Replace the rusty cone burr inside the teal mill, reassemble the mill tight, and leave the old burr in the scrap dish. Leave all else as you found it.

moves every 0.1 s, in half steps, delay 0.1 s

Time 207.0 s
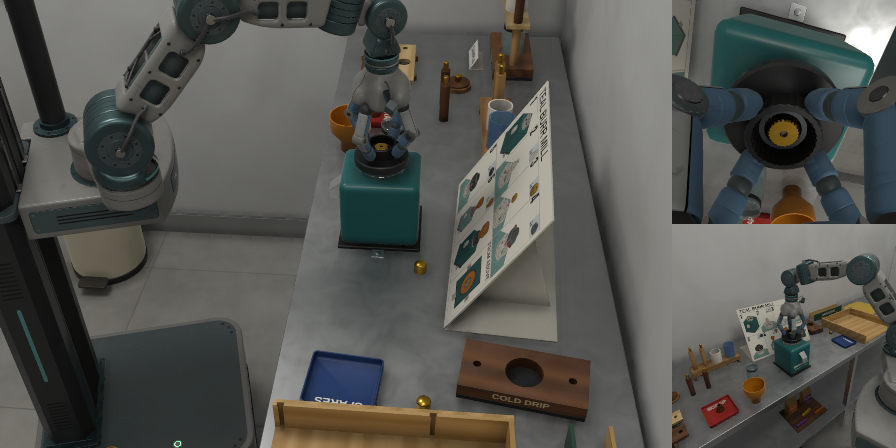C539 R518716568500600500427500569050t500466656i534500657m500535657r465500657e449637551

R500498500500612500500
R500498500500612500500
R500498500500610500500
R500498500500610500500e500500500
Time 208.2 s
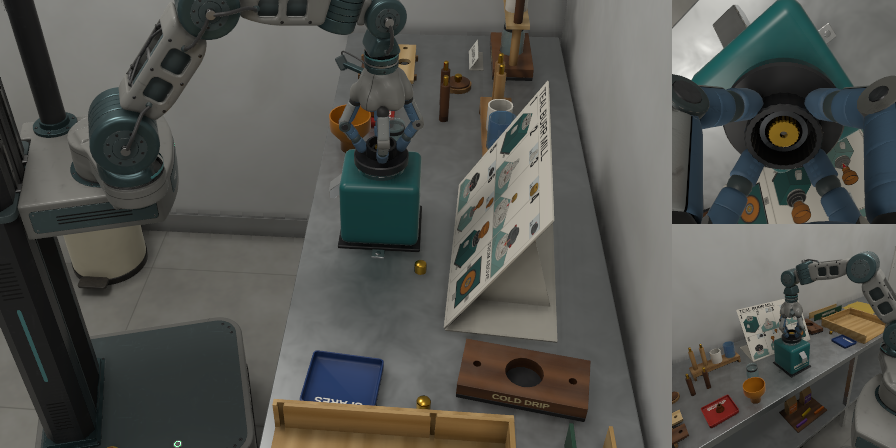C539 R518716569500600500600500491050t500465656i534500657m500535657r465500657e450636551

R499498498500612500500
R499498498500612500500
R499498498500610500500
R499498498500610500500
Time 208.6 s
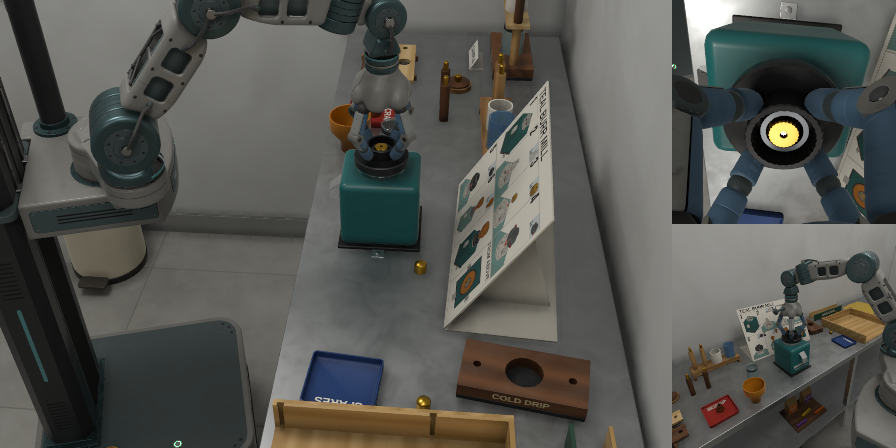C539 R518716569500600500561500421050t500466656i534500657m500535657r465500657e450636551

R499498498500612500500
R499498498500612500500e499502498
R500498500500610500500
R500498500500610500500
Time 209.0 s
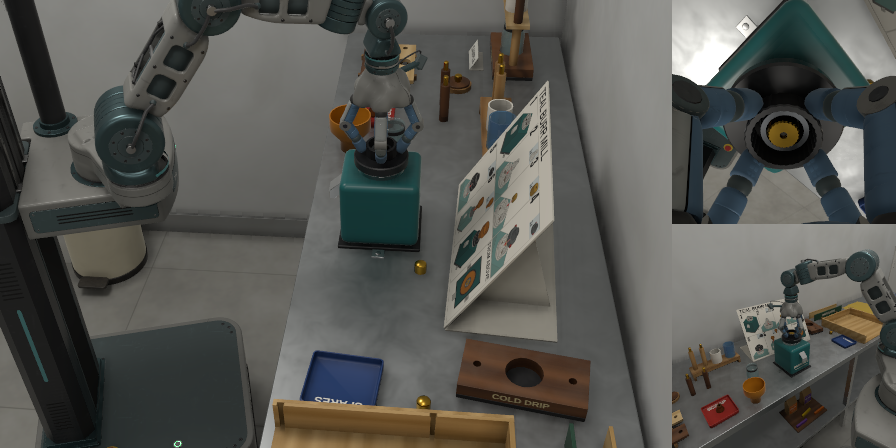C539 R518716569500600500483500401050t500466656i534500657m500535657r465500657e450635552

R500498500500612500500
R500498500500604500500
R500498500500564500500
R500498500499524498500
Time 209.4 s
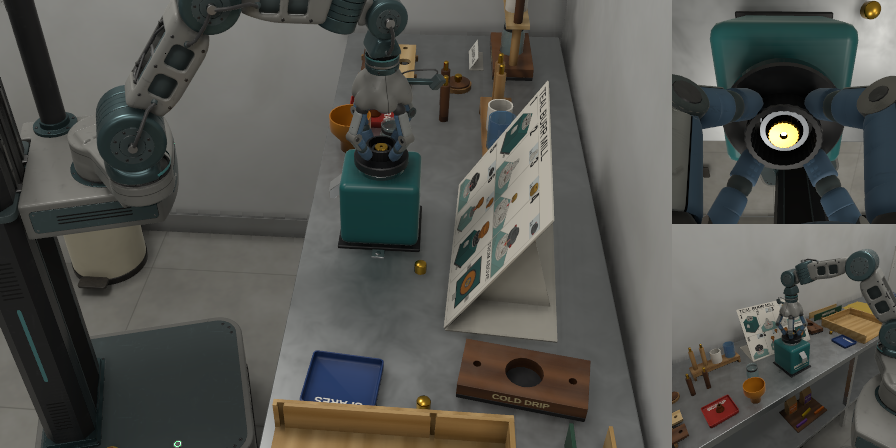C539 R518717568500600500417500444050t500466656i534500657m500535657r465500657e450634552

hold
hold
hold
hold
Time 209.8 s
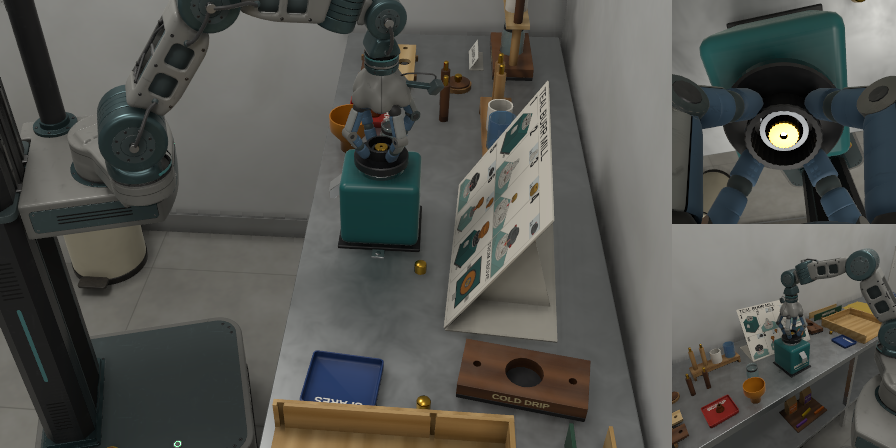C539 R518717568500600500412500453050t500466656i534500657m500535657r465500657e450634552

R500498500500498500500t500512496i481500493m500481493r520500493
Rt500499500i499500500m500499500r499500500
Rt500498500i502500500m500502500r498500500
R500498500500492500500t500496500i504500500m500504500r496500500
R500500500500456500500t500493500i508500500m500507500r493500500e498508496
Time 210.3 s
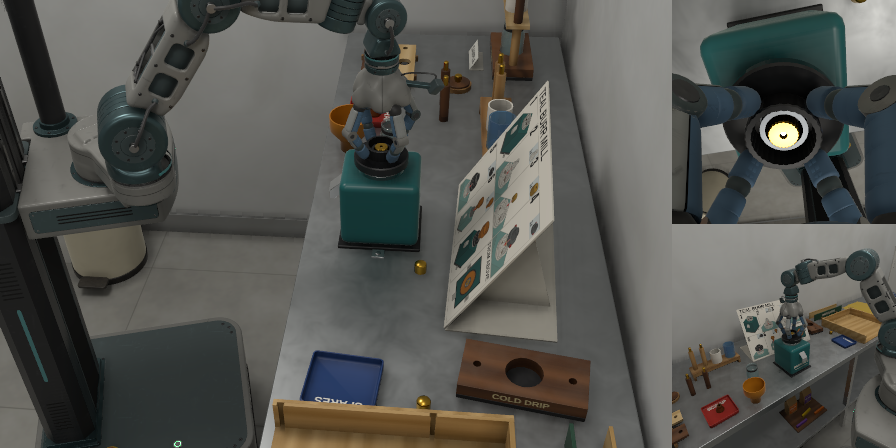C539 R518716568500600500412500452055t500463657i537500658m500537657r462500658e450634552

R500500500500416500500t500493501i508500500m500507500r493500500
R497500499500398500500t500496501i505500500m500505500r496500500
R498500501500394500500m500502500
R500500500500394500500
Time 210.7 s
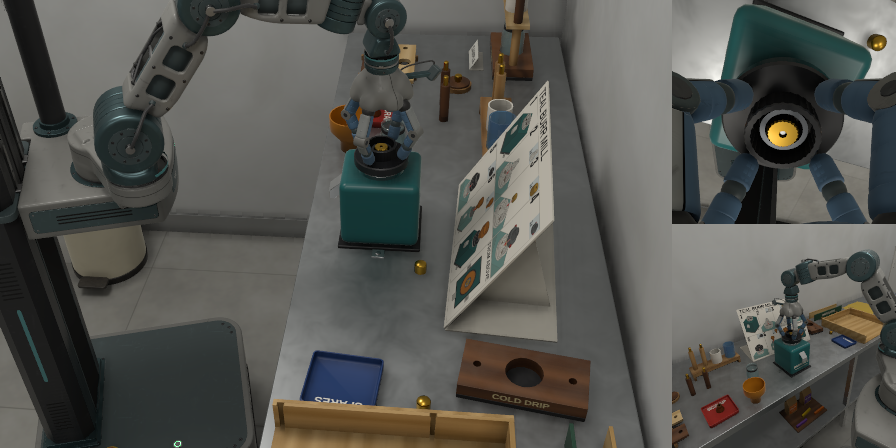C539 R518716568500600500455500411069t500456657i544500658m500544657r456500658e450635552

R500500500500394500500
R500500500500394500500e501508497
R500500500500394500500
R499500498500394500500
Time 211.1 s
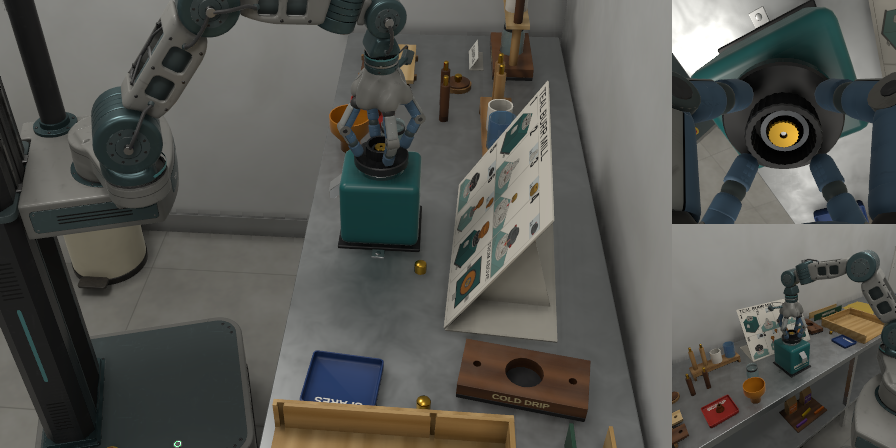C539 R518716568500600500532500405069t500456658i544500658m500544657r456500658e450635551

R500500500500394500500
R501500502500396500500
R500500500500402500500
R500500500498438501500
